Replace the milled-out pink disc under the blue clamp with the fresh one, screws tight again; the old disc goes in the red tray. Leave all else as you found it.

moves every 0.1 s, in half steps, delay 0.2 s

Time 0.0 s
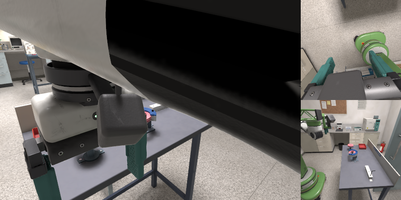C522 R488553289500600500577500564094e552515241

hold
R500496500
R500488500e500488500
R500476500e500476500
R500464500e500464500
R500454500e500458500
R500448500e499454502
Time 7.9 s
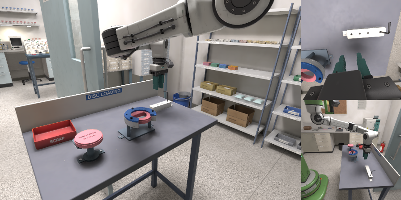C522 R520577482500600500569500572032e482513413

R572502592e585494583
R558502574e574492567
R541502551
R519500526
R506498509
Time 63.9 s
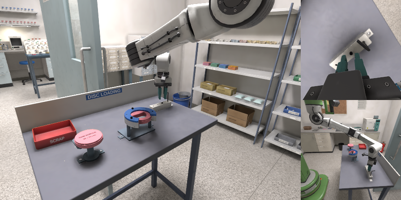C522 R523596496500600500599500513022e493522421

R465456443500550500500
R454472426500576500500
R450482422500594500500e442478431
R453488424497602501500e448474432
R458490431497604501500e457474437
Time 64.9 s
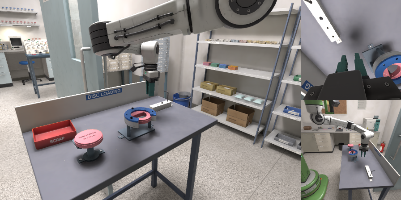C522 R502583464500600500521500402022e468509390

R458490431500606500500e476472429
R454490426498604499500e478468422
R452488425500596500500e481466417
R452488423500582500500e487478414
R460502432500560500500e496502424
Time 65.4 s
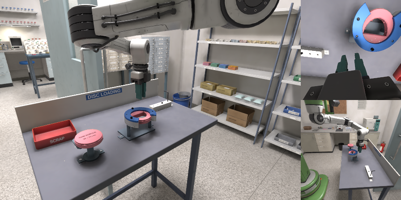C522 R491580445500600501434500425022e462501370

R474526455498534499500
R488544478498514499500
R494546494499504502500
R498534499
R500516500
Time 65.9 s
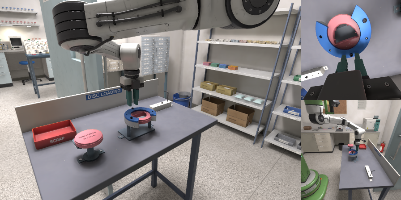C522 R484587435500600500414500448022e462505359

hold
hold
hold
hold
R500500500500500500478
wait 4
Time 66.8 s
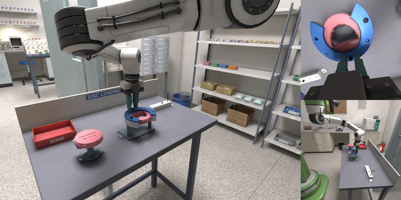C522 R484589435500600500414500448022e462506359

hold
hold
hold
R500498500500492500500
R500498500500454500500
R500498500500414500500
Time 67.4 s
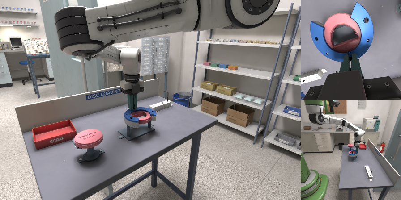C522 R484589435500600500415500448008e462507359

R500498500500394500500e505522489
R500498500500390500500
R498498499500388500500
R498498499500388500500e507528488
R498498499500388500500
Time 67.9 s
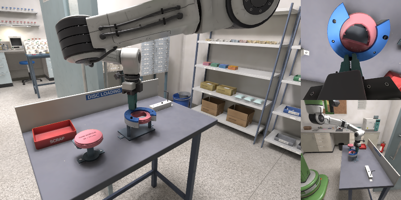C522 R484589435500600500480500402008e464513357

R498498499500388500500
R498500499500388500500e511532490
R499500497500388500500
R499500497500390500500
R499500497500390500500
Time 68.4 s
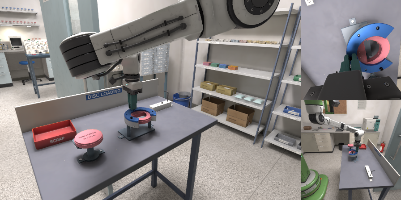C522 R484589435500600500573500432008e467522355

R499500497498388499500e517534496
R499500497498388499500
R499500497498388499500
R499500497498388499500
R499500497500388500500e522540499
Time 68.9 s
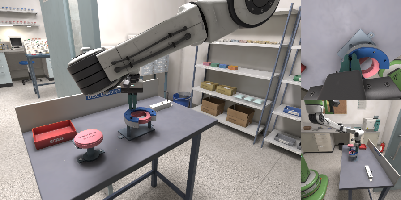C522 R484589435500600501599500516008e470530353

R501500498500388500500
R501500498500390500500e523536500
R501500498498390499500e513518501
R501500498498388499500e503504499
R501500498500388500500e504506500
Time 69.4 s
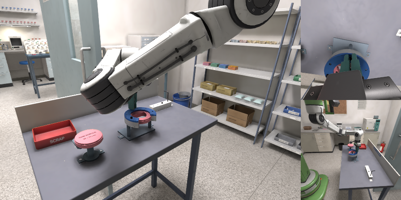C522 R484589435500600500528500596008e477541353

R501500498500388500500e501502498
R501500498500388500500e504506498
R501500498500390500500e503506499
R501500498500398500510e512516500
R501500498500434500508
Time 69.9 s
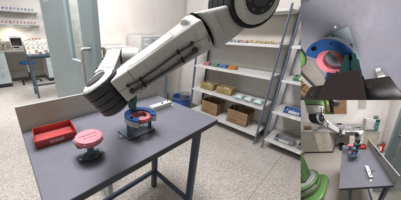C522 R484589435500600500433500574008e478543353

R500500500500474500500
hold
hold
hold
R503500499500508500500
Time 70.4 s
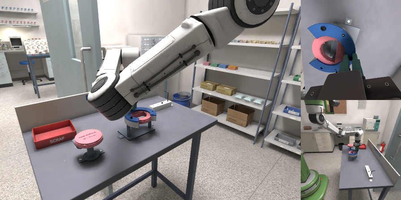C522 R484589435500600500409500542016e479545354

R502500501500546500500e486480496
R500498500500586500500
R500498500500606500500e469454497
R500500500500610500500
R500498500500610500500e472456499
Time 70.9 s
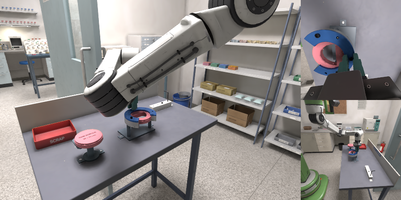C522 R484589435500600500434500575016e475539353

R500498500500610500500
R500500500500610500500e477456502
R502500501498610499500
R500498500498610499500
R500498500500610500500e483462504
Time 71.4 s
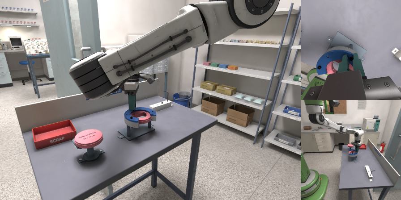C522 R484589435499600500528500596016e469527354

R501500498501610498500
R500500500500610500500
R500500500500610500500e487464509
R500498500500610500500
R500498500500610500500
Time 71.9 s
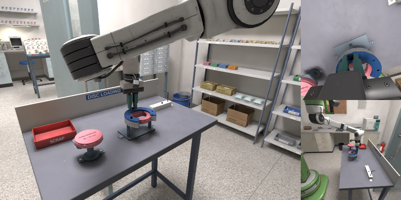C522 R484589435500600500593500537016e466520355

R500500500500610500500e490468508
R500500500500610500500
R501498498500610500500
R503498499500610500500e493472507
R502498501500610500500
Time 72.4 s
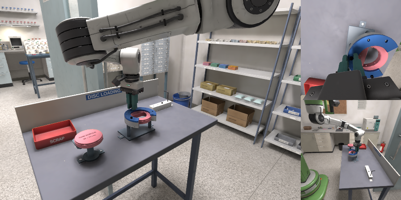C522 R484589435500600500574500433016e463510358

R500500500500610500500
R500500500500610500500e495474508
R500498500500610500500
R500498500500610500500
R500500500500610500500e497480505
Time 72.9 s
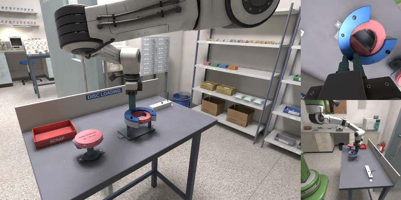C522 R484589435500600500483500401016e462503361

R500500500500602500500
R500498500500566500500
hold
hold
hold
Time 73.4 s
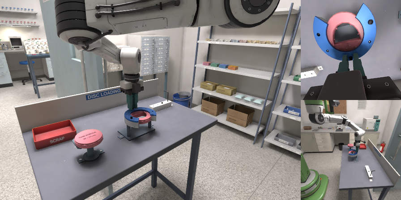C522 R484589435500600500418500443016e461500362

R500500500500500500484
hold
hold
hold
hold
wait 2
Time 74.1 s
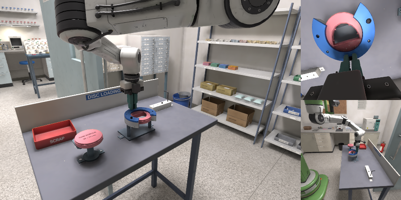C522 R484589435500600500418500443008e461500362

hold
R501500498500476500500
R501500498500434500500e500508496
R501500498500402500500
R501500498500390500500
R501500498500390500500e504522490
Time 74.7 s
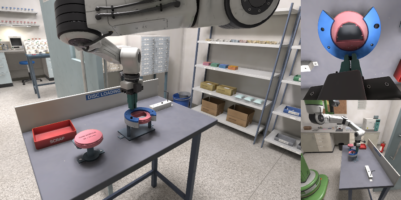C522 R484589435500600500447500415008e461502361

R501500498500390500500
R500500500500390500500e504520490
R500500500500390500500
R500500500500390500500e504520490
R500500500500390500500
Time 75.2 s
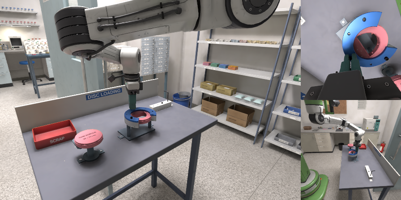C522 R484589435500600500534500406008e462506359

R500500500500390500500
R500500500500390500500e507530488
R500500500500390500500
R500500500500390500500e509530489
R500500500500390500500
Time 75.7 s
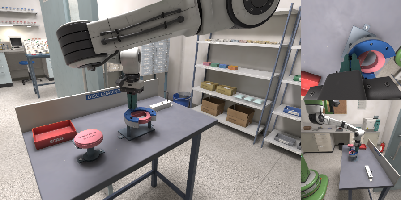C522 R484589435500600500599500489008e464515356

R500500500500390500500e511532490
R500500500500390500500
R500500500500390500500e513534491
R500500500500390500500
R500500500500390500500
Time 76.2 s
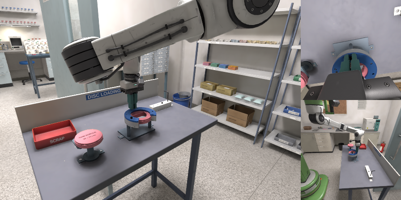C522 R484588435500600500563500578008e467524354

R500500500500390500500e519536493
R500500500500392500500
R498500499500392500500
R498500499500390500500e523542498
R498500499500390500500
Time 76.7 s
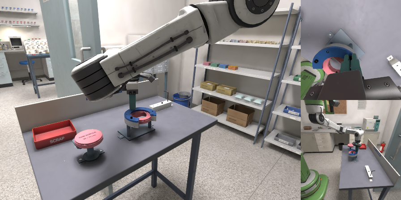C522 R484588435500600500469500595008e473535353

R500500500500390500500e526542500
R500500500500414500510
R498500499500456500508
hold
R501500498
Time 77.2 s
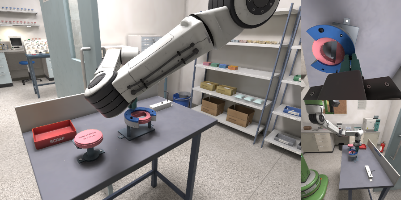C522 R484588435500600500411500545008e478543354

hold
hold
R500500500500524500500
R500500500500564500500e480472497
R500500500500592500500
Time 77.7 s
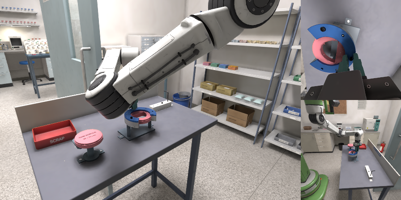C522 R484589435500600500413500549016e478543353

R500500500500602500500e472456499
R502500501500604500500
R500500500500604500500
R500500500500604500500e478460501
R500498500500604500500
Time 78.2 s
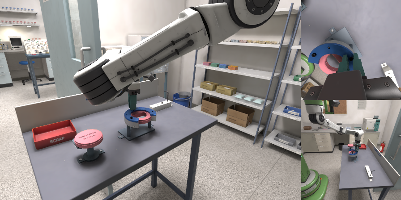C522 R484589435500600500485500599016e472533353

R500498500500604500500
R502500501500604500500e483462504
R500500500500604500500
R500500500500604500500
R501500498500604500500e487466506
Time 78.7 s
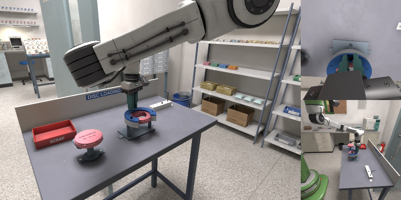C522 R484589435500600500572500570016e467522355

R500498500500604500500
R500498500500604500500
R500500500500604500500e490468508
R501500498500604500500
R500498500500604500500
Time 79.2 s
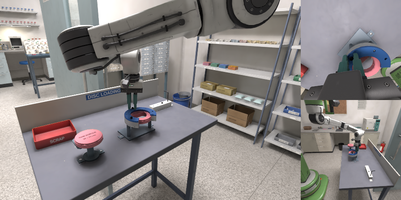C522 R484589435500600500600500492016e464516356

R502498501500604500500
R500500500500604500500e494472510
R500500500500604500500
R500498500500604500500
R500498500500582500500
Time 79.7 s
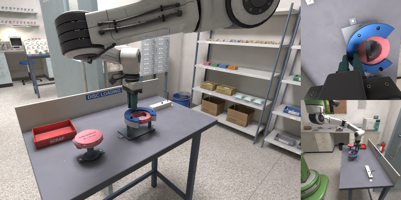C522 R484589435500600500543500410016e462507359

R501498498500542500500
hold
hold
R500500500
R500500500500500500484
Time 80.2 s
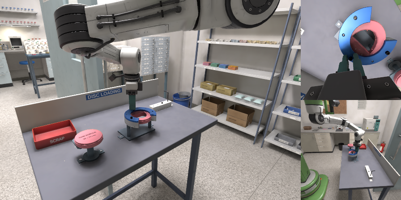C522 R484589435500600500506500400016e462505359

hold
hold
hold
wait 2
R501500498500476500500e500500500
R501500498500434500500
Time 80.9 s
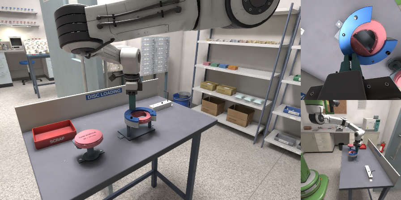C522 R484589435500600500506500400008e462505359

R501500498500402500500
R500500500500392500500e504520493
R500500500501392498500
R500500500501392498500
R500500500500392500500
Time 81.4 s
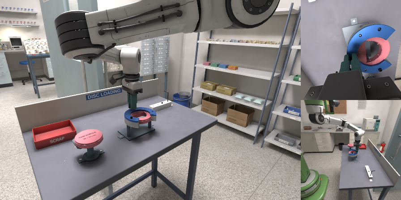C522 R484589435500600500576500435008e463510358

R500500500500392500500e507526493
R500500500500392500500
R500500500500392500500
R500500500501392498500e511532493
R500500500501392498500
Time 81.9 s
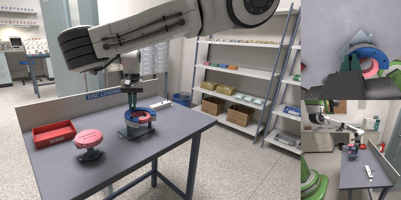C522 R484589435500600500596500528008e465518355

R500500500500392500500
R500500500500392500500e516538493
R500500500501392498500
R500500500501392498500e518536494
R500500500500392500500
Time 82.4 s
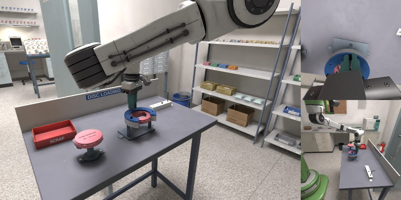C522 R484589435500600500530500596008e469527354

R500500500500392500500
R500500500500392500500e522540495
R500500500500392500500
R500498500500416500500
R501494498500458500500
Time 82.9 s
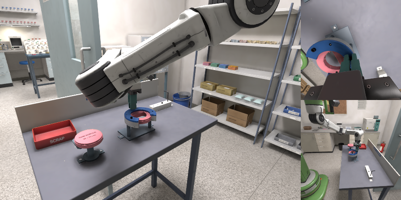C522 R484589435500600500436500577008e475538353

hold
hold
R500498500
hold
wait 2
R502476504e490484505
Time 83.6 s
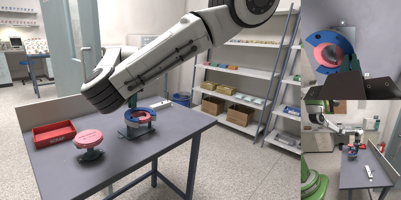C522 R484588435500600500423500564008e476540353

R506452509500502500500
R515452528500516500500e476464535
R528470550500534500500e471450557
R541490570500560500500e476452577
R547508579500580500500e490466588
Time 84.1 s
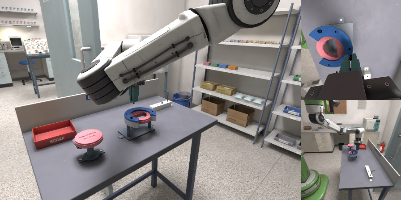C522 R487580441500600500432500573008e471532360

R546520581500592500500e500476587
R542526573502598501500e507480580
R539528567503600499500e511484573
R537526565503600499500e516490569
R537526565500600500500e523498569
